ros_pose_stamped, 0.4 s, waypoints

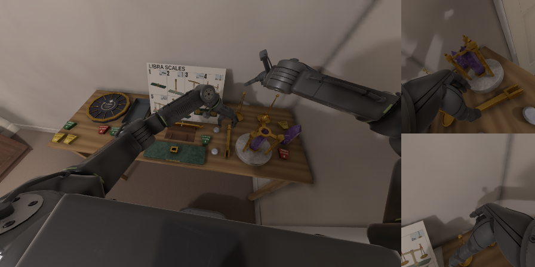R 631 -136 316, 50 50 -71, 70 -71 -1, 61, tips 13 -11 103, 13 89 104, 5 37 63, -8 33 56, -18 33 51. L 530 -58 130, -8 -10 -99, -9 99 -9, 45, tips 13 -10 105, 17 -68 105, 4 -68 105, -10 -68 102, -23 -69 92. Base. Head 8 56. Camera 125 9 638, 56 8 -83, 15 -99 0
right_pose: {position: {x: 0.6306, y: -0.1364, z: 0.3163}, orientation: {x: -0.855, y: -0.351, z: -0.351, w: 0.147}}
right_gripper: {position: 0.0610}
right_thumb: {thumb_x: 0.0127, thumb_y: -0.0106, thumb_z: 0.1032}
right_index: {index_x: 0.0129, index_y: 0.0890, index_z: 0.1038}
right_middle: {middle_x: 0.0055, middle_y: 0.0370, middle_z: 0.0629}
right_ring: {ring_x: -0.0083, ring_y: 0.0335, ring_z: 0.0559}
right_little: {little_x: -0.0182, little_y: 0.0327, little_z: 0.0505}
left_pose: {position: {x: 0.5300, y: -0.0576, z: 0.1299}, orientation: {x: 0.045, y: -0.997, z: 0.046, w: 0.041}}
left_gripper: {position: 0.0452}
left_thumb: {thumb_x: 0.0127, thumb_y: -0.0099, thumb_z: 0.1046}
left_index: {index_x: 0.0174, index_y: -0.0678, index_z: 0.1050}
left_middle: {middle_x: 0.0036, middle_y: -0.0677, middle_z: 0.1052}
left_ring: {ring_x: -0.0103, ring_y: -0.0682, ring_z: 0.1021}
left_little: {little_x: -0.0233, little_y: -0.0688, little_z: 0.0918}
base: {forward: 0.0000, left: 0.0000, turn_left: 0.000}
head: {pan: 0.146, tilt: 0.971}

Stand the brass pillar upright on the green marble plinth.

right_pose: {position: {x: 0.6307, y: -0.1364, z: 0.3161}, orientation: {x: -0.855, y: -0.351, z: -0.351, w: 0.147}}
right_gripper: {position: 0.0608}
right_thumb: {thumb_x: 0.0125, thumb_y: -0.0103, thumb_z: 0.1033}
right_index: {index_x: 0.0131, index_y: 0.0891, index_z: 0.1041}
right_middle: {middle_x: 0.0053, middle_y: 0.0368, middle_z: 0.0635}
right_ring: {ring_x: -0.0083, ring_y: 0.0336, ring_z: 0.0559}
right_little: {little_x: -0.0176, little_y: 0.0325, little_z: 0.0508}
left_pose: {position: {x: 0.5232, y: -0.0840, z: 0.0660}, orientation: {x: -0.019, y: -1.000, z: 0.002, w: 0.000}}
left_gripper: {position: 0.0353}
left_thumb: {thumb_x: 0.0132, thumb_y: -0.0179, thumb_z: 0.1041}
left_index: {index_x: 0.0174, index_y: -0.0618, index_z: 0.1050}
left_middle: {middle_x: 0.0036, middle_y: -0.0627, middle_z: 0.1052}
left_ring: {ring_x: -0.0103, ring_y: -0.0647, ring_z: 0.1021}
left_little: {little_x: -0.0234, little_y: -0.0670, little_z: 0.0920}
base: {forward: 0.0000, left: 0.0001, turn_left: 0.000}
head: {pan: 0.143, tilt: 0.970}
